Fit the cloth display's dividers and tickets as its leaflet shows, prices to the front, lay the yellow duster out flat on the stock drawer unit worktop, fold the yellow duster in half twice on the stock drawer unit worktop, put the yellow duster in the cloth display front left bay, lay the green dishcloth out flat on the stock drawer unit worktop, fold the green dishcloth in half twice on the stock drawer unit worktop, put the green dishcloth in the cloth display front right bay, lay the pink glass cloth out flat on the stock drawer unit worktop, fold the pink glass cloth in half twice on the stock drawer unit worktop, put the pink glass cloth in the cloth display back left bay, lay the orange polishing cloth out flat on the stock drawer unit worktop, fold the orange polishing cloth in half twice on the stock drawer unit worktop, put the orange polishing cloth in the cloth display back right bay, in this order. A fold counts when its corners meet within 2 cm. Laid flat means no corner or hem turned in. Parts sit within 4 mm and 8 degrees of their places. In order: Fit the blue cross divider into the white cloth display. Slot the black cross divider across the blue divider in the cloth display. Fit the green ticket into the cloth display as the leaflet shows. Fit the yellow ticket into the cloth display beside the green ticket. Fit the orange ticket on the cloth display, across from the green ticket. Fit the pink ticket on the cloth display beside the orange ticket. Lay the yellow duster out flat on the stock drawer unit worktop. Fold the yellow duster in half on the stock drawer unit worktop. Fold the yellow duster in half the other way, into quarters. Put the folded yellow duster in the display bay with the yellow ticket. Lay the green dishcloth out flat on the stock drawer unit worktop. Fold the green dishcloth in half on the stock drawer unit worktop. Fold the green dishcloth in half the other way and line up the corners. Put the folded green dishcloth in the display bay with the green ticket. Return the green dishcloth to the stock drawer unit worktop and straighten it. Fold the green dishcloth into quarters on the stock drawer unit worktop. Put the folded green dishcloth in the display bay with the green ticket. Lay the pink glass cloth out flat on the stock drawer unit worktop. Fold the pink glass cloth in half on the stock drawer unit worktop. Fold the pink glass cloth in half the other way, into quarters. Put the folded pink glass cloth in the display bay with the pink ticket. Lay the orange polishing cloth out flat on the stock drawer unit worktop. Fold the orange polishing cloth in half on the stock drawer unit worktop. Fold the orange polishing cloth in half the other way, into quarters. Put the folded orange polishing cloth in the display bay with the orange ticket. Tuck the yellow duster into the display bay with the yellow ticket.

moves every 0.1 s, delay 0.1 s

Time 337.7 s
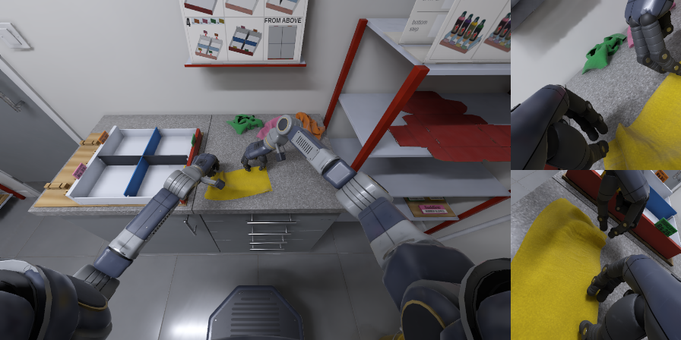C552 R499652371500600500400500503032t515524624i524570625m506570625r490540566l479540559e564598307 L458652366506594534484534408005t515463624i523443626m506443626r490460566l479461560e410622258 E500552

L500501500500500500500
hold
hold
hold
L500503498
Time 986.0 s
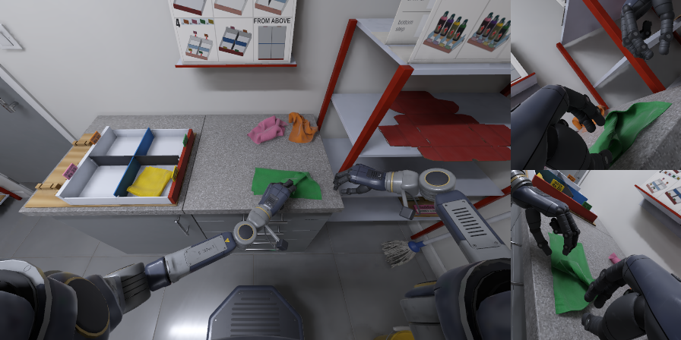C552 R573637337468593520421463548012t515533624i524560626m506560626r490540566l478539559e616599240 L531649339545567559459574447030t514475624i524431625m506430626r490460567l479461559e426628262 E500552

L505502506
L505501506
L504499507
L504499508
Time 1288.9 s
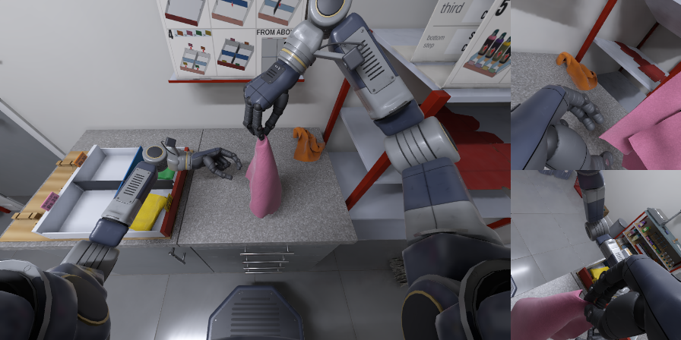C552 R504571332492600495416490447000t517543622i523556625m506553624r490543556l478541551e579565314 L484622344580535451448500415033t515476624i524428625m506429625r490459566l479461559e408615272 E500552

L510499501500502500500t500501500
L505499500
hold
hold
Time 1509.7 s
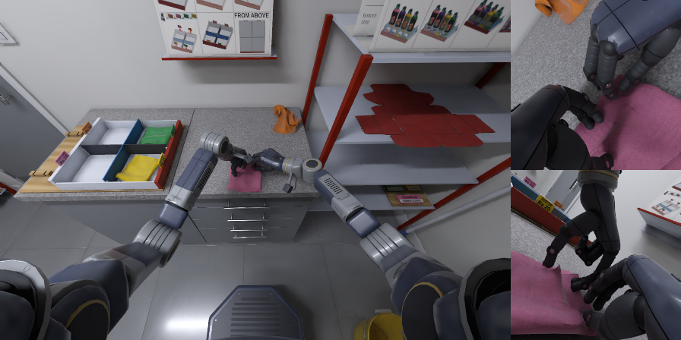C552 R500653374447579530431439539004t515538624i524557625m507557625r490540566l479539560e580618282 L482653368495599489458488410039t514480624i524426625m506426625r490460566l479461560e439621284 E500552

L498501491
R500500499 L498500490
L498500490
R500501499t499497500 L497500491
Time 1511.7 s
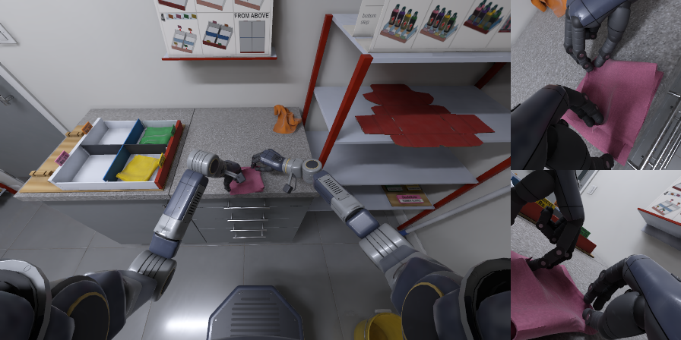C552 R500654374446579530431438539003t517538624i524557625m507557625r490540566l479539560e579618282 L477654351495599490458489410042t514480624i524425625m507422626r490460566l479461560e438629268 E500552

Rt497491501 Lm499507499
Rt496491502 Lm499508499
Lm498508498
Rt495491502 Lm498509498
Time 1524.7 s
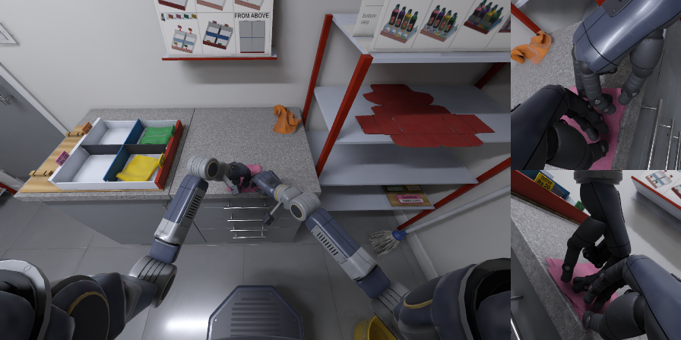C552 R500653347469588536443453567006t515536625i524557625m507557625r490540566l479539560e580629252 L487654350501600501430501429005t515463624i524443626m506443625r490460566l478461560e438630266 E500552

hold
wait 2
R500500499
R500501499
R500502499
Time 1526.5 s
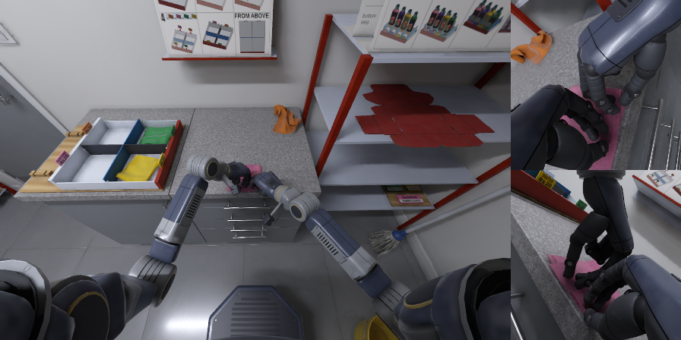C552 R501655348469588536443453567003t515539623i524557625m507557625r490540566l479539560e581628252 L486654350501600501430501429005t515463624i524443626m506443625r490460566l478461560e438630266 E500552

Rt500495501
R500502499
Rt500495502
Rt500499501i499499500m499498500 Li499500500
Rt501505498i499497499m499496498r500500498l500500498 L499500499
Rt501510496i499494498m499494497r500500497l501500497 L498501500
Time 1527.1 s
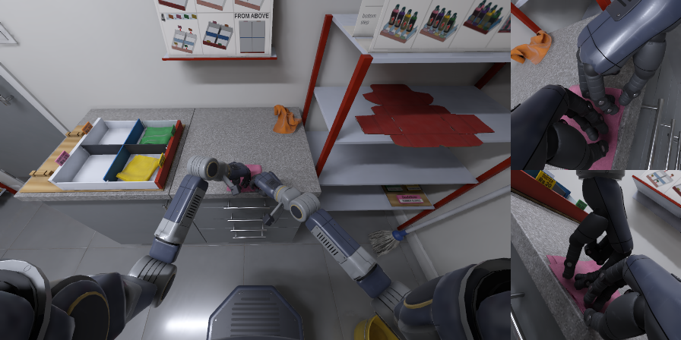C552 R501655348469588536443453567003t515539624i524557625m506556625r490540566l479539560e581628252 L486655350501600501430501429005t515463624i524443625m506443625r490460566l478461560e438630266 E500552

Rt501506498i499496499m500496498r500500497 L497500501
Rr500500497l501501497 L496500501
R499500499t500502500m500499500r500500497 L496500501
R500501499t500501500i500499499r500500497l500500498 L496500501
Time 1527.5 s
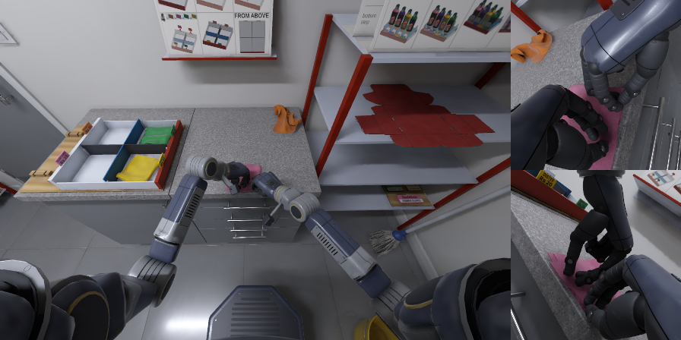C552 R500656348469588536443453567000t516544622i523554625m506552623r490540562l479540556e580628252 L485655351501600501430501429005t515463624i523443625m506443625r490460566l478461560e438630266 E500552

Rt500499501i501500500m500500501r500500497l500500498 L495500501i501500500
R500501499t500497501m500501501r500501498 L494500502
R500501499t500496501 L494500502
R500502499r500501501l500500501 L495500502
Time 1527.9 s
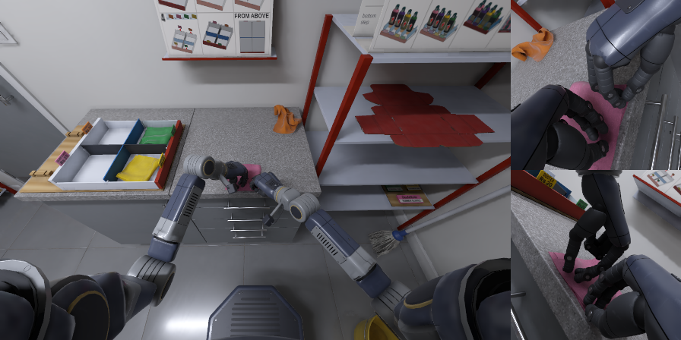C552 R500656348469588536443453567000t516544622i524555625m506553625r490540559l479540553e581628252 L483655352501600501430501429005t515463624i524443626m506443625r490460566l478461560e437629267 E500552

Rt499496501i499500500r500500503l500500502 L496500502
Rl500500503 L496500501
Rt499495502i500501500r500500503 L496500501i499501500
Rm500501500l500499502 L496500501
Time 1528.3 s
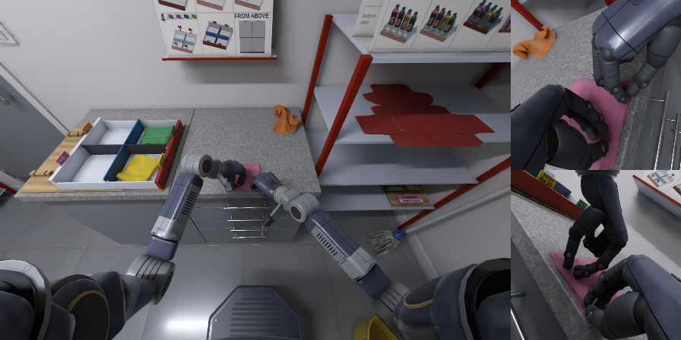C552 R500656348469588536443452567000t516544622i523555625m506554625r490541562l479540556e581628252 L481655353501600501430501428005t515463624i524443626m506443625r490460566l478461560e437629267 E500552

Rr500500502 Lt500501501i499501499
hold
Rl501500501
hold
Lt499502500i500500501
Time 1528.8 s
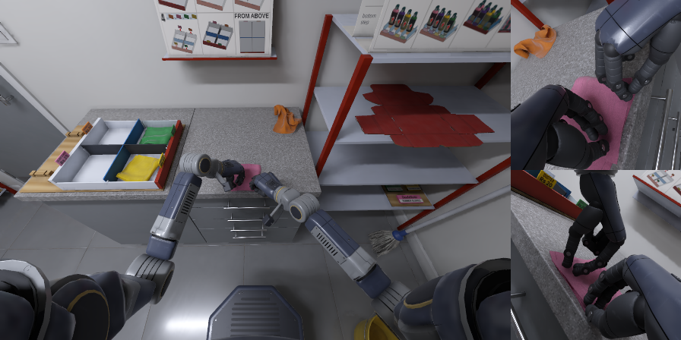C552 R500656348469588536443452567000t516544622i524556625m506554624r491541564l479539558e581628252 L481655353501600501430501428004t516463624i523444625m506443625r490460566l478461560e437629267 E500552

Rr500500501
hold
Li501499500
L500497500
Rt499494502 L500492500500501501500
L500486500500500500500i500499500
L499482500501499499500
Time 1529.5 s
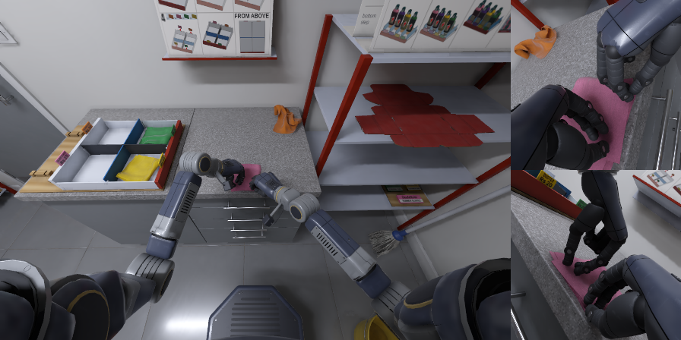C552 R500656348469588536443452567000t516544622i524556625m506554625r491541565l479539558e581628252 L481653353500600501430501429006t515464625i524443625m506443625r490460566l478461560e437628269 E500552

L496481500503497497500t500502500i500498500m500497500
L491482500507495495500t500501500i500498500
L489483500509493493500t500503500i500497500m500496500
L488483501509492492500
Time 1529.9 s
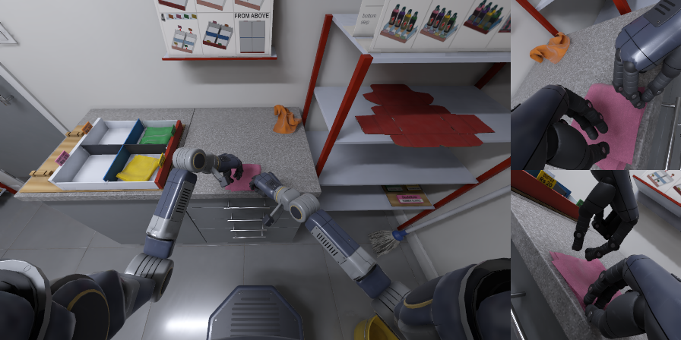C552 R500656347469588536443452567000t516544622i524556625m506554625r491541565l479539558e581628252 L478645354506599508434510425009t515465625i524441625m506441625r490460566l478461560e437630264 E500552

L489484504509492492500t500504500i500496500m500496500
L489488507509492493500
L490492508509493494500t500503500i500497500m500497500
L493495506507495495500
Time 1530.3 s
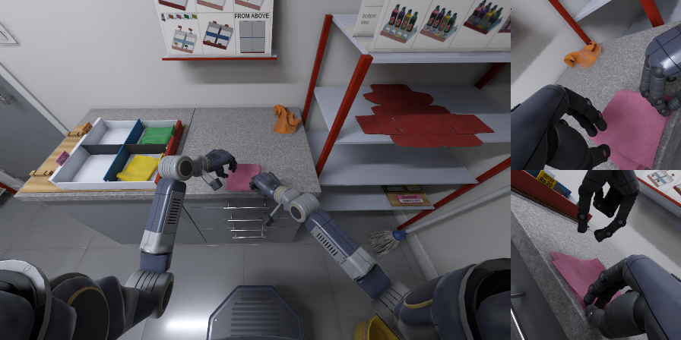C552 R500656348469588536443452567000t515544622i524556625m506554625r491541565l479539558e581628252 L474639357515596523446528421017t515469625i524437625m506437625r490460566l478461560e439632258 E500552

L496497504504497497500
L498499502502498499500
hold
hold
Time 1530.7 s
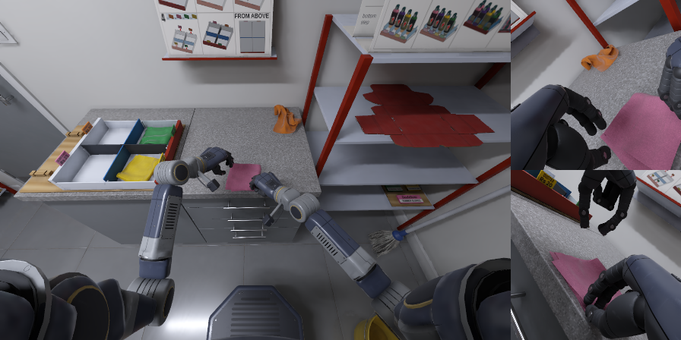C552 R500656348469588536443452567000t515544622i524556625m506554625r491541565l479539558e581628252 L472638359518594529450534420020t515471625i524436625m506435625r490460566l478461560e440632256 E500552

hold
hold
hold
L501500499
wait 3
R501499499500501500500l500500501 Lt501496499i500501500m500501500
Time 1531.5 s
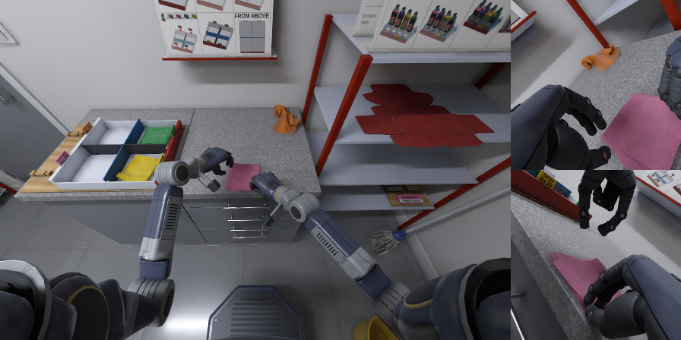C552 R500656348469588536443452567000t515544622i524556625m506554625r491541565l479539558e581628252 L472638359517594529450534420020t515471625i524436625m506435625r490460566l478461560e440632256 E500552

R501495499500502500500t500493502i500501501m500502501 Lt501490498i499504499m500504499r500500499l501500498
R500490499501503500500t500492502i500503501m500504501r500500501 L501499499499501501500t500494500i500505500m500505500r500500501l501500500
R500488499502504500500t500493501i500504501m500506501l500500501 L502500497498502501500m500505500r500500501
R499489500502507501500t500492500i500507500m500508500 L504502495496504503500t500500501i500503501m500504501r500500501l500500501
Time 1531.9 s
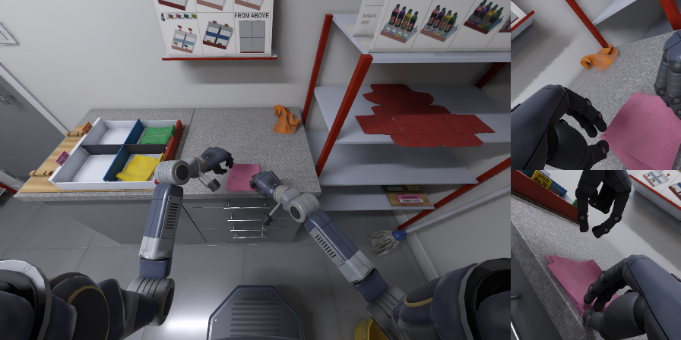C552 R501652348471587538446452569008t515536625i524559626m506558625r491541566l479539559e576630248 L473638358517595527449532420008t515464624i524441625m506440625r490460566l479461560e439632257 E500552

R499492500503509502500t500497500i500502500m500503500 L507504494494507505500t500496499i499502499m500502499r500500499
R499493500503510502500t500491500i500508500m500508500 L508504493492508506500t501488496i499506498m499506497r500500497l500500498
R499493501503510502500t500497500i500503500m500503500 L508504493492508506500t500501500i500501500m500501500r500500499l500500499
R499496502503509502500t500493500i500507500m500507500 L509506494493506505500t500504501r500500501
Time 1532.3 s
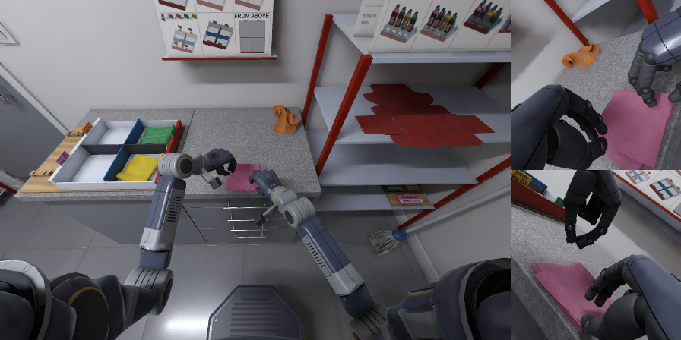C552 R500649349473585545457448573021t515529625i524565626m506565625r491541566l479539560e567633242 L476640356512598517440521423000t515457622i523445624m506445624r490460565l479461559e438631261 E500552

R500500501503508501500t500498500i500502500m500502500 L510508495494505505500l500500501
R500502500503507501500t500495500i500505500m500505500 L510509494495504505500
R500502501503506501500t500497500i500502500m500502500 L511509494495504504500
R500503501502506501500t500496500i500504500m500503500 L511510494495504504500
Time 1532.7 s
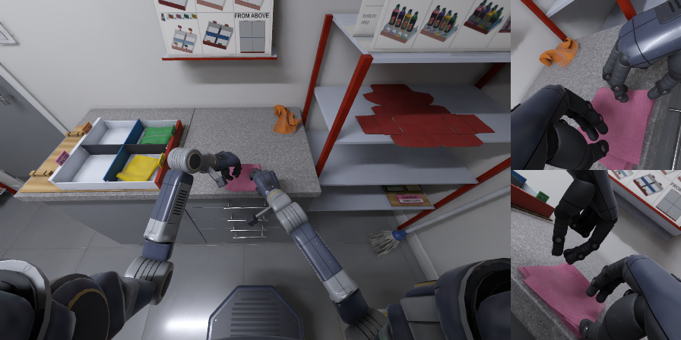C552 R500649350478582552467443576032t515524624i524570626m506571625r491541566l479539560e564633239 L480644353505600506432508427005t515463624i523443625m506443625r490460566l479461559e437629267 E500552

R499503500502506501500 L509510495496504504500
R499503499 L507511496
R500504499 L505513497499500501500
R501504499e503500502 L504514496499500501500
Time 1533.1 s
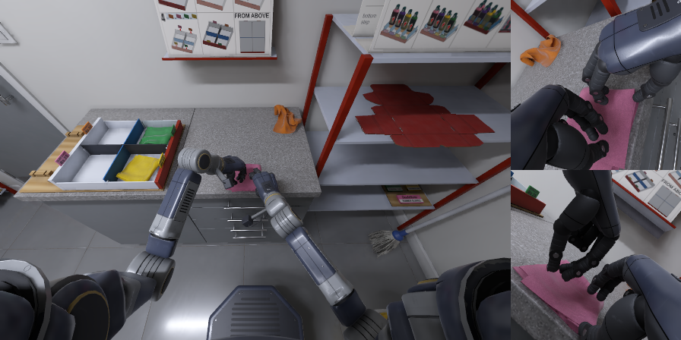C552 R500651350480581555472442576036t515522624i524573626m506572626r491541566l479539560e563633239 L483649352501600502430502429005t515463624i523443625m506443625r490460566l479461559e438629268 E500552

R501503499e504500503 L504513497499500501500
R500503498e503500502 L503510498
Re502500501 L502507498
R500501499
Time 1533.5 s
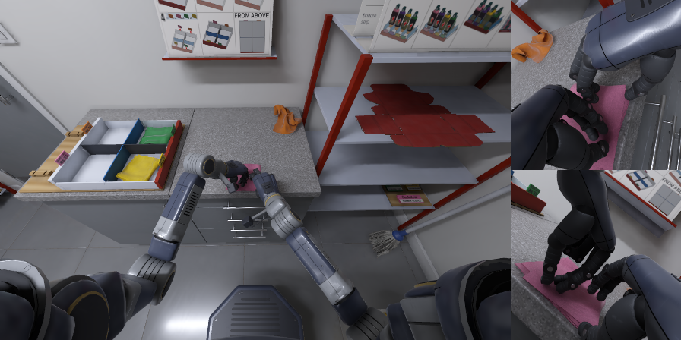C552 R500652350480581555472442576035t515522624i524573626m506572626r491541566l479539560e565633240 L484654351501600501430501429005t515463624i523443625m506443625r490460566l479461559e438629266 E500552

R500501499
hold
Rt500498500
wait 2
Rt500497501
hold
Rt501496501
R500501499
R500502499
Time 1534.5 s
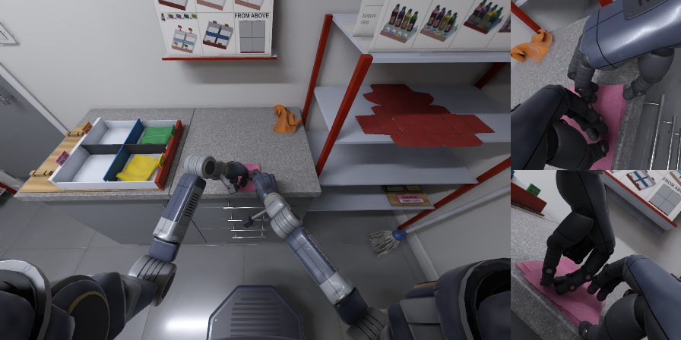C552 R500652350480581555472442576035t515523624i524573626m506572626r491541566l479539560e565633240 L484654351501600501430501429005t515463624i523443625m506443625r490460566l479461559e438630266 E500552

hold
Rt501495501
Rt501494501
Rt501494501
Rt501493500
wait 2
Rt501493501
Rt501492501
hold
L500500499
L500501499
Rt501492501 L500501499
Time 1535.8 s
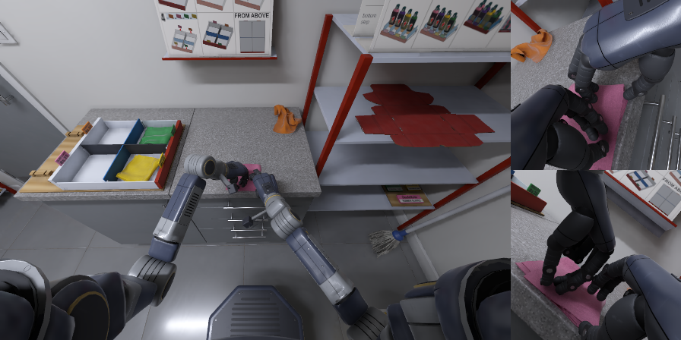C552 R500652350480581555472442576035t515522624i524573626m506572626r491541566l479539560e565633240 L484654351501600501430501429005t515463624i523443625m506443625r490460566l479461559e438630266 E500552

L500501499
Rt501491501
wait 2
L499500500i501500500
L498500500
L496500501
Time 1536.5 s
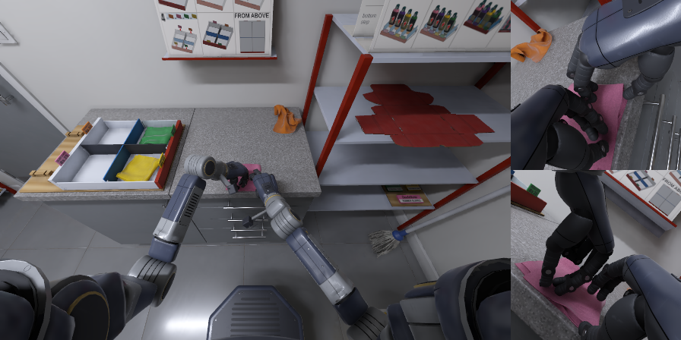C552 R500652350480581555472442576035t515522624i524573626m506572626r491541566l479539560e565633240 L484655351501600501430501429005t515463624i524443625m506443625r490460566l479461559e438630266 E500552

Rt500491502 L496500501
L495500502500500501500
Rt500490502 L495500502i499500500
R500502500t500490501 L495500502
